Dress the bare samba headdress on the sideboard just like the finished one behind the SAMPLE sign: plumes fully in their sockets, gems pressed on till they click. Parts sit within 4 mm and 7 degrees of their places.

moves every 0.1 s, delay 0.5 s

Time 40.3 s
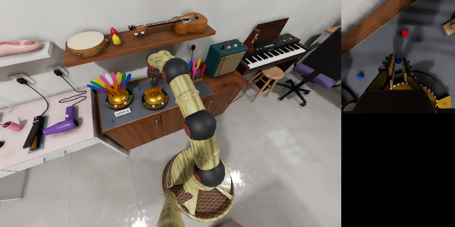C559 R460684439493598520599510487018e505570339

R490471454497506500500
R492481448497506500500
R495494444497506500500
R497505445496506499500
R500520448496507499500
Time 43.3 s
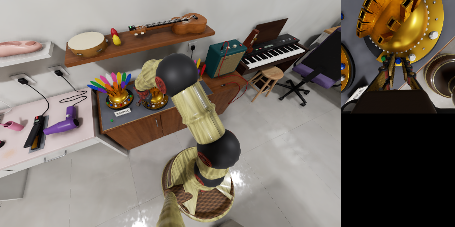C559 R453684383498598520592510462018e503547308

hold
hold
hold
R501498499
hold
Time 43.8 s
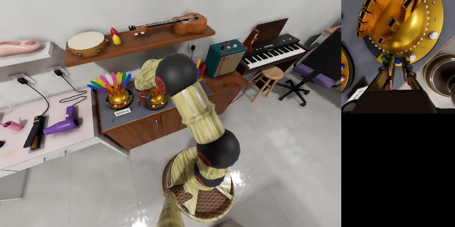C559 R453684382499598519592509461018e504547307

R501498499500500500500
hold
R501498499500500500510
R501498499500500501507
R501499499
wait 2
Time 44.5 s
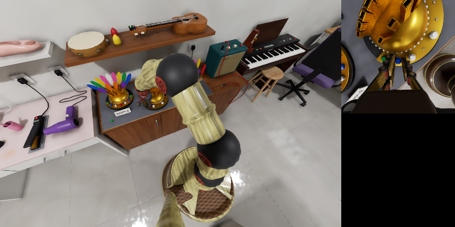C559 R453684382498598520592509461018e504547307

hold
hold
hold
R501491499
R500484500500500500509
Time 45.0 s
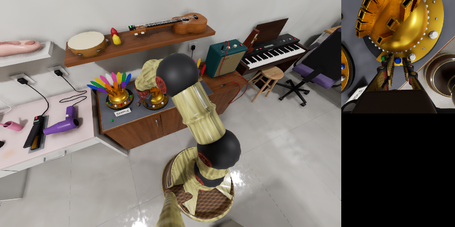C559 R453684382498598520592510461027e504547307

R496479503
R491479508501499500500
R480483517501498499500
R471489525502497499500
R466495532502497499500
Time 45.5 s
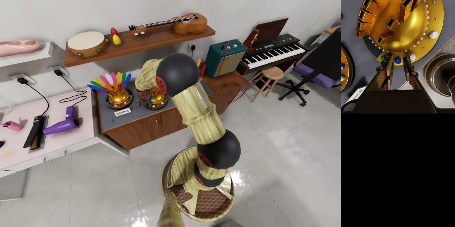C559 R453683382498598520592510461025e505546306

R466496536503496499500
R472496540503496499500
R481498542504496499500
R496500543504495499500
R509503543504495498500
